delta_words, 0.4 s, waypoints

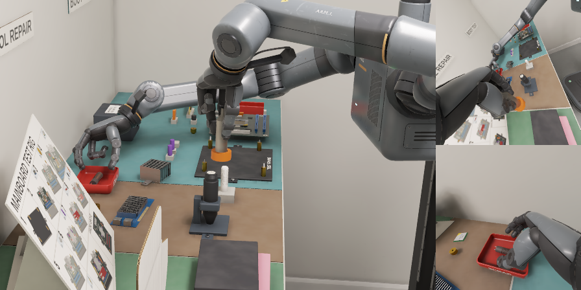R -274 644 1633, -5 75 -66, -100 1 9, 57, tips 16 10 123, 27 83 124, 6 84 124, -13 40 67. L 21 415 1240, 0 100 0, 34 0 -94, 12, tips 17 -32 124, 25 -61 125, 6 -60 124, -14 -43 56. Base. Camera 696, 1 34 94, 100 -3 0

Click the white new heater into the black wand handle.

R up 10 away 1 open 1t500501500i500500500m500500500r500500500 L right 0 close 12t503476491i499515494m500512494r500500500 B500500500
